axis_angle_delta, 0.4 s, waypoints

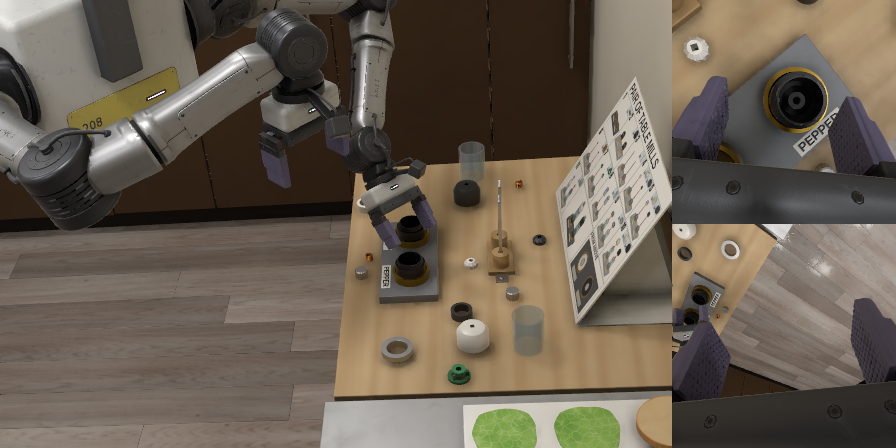R 524 34 1363, 0 0 -100, 0 -100 0, 94. L 310 395 942, 65 -5 -75, -6 -100 1, 78. Base. Camera 1549 -705 2127, -66 49 -57, 66 75 -11

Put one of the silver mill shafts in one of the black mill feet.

right position: 0.1 0.0 0.0; rotation: -0.56 -0.83 -0.06 0.1
left position: 3.1 6.9 7.6; rotation: -0.05 0.48 0.88 26.2
base: 0.0 0.0 0.0
